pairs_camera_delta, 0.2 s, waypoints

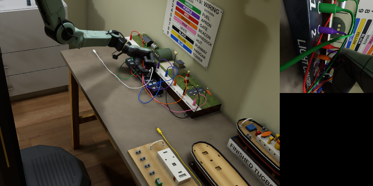R 54 -102 1567, 39 88 -28, 88 -28 37, 0, tips 19 44 128, 25 67 131, 8 54 76, -13 51 68. Base. Camera 916, 10 -79 -60

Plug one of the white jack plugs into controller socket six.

position x=-6 y=+0 z=+6 rotation rx=+1.5 ry=-0.5 rz=+1.0 grip=+1 thumb thumb_x=+6 thumb_y=+17 thumb_z=-9 index index_x=+3 index_y=-17 index_z=-11 middle middle_x=+0 middle_y=+0 middle_z=+0 ring ring_x=+0 ring_y=+0 ring_z=+0 | base forward=+0 left=+0 turn_left=+0.0
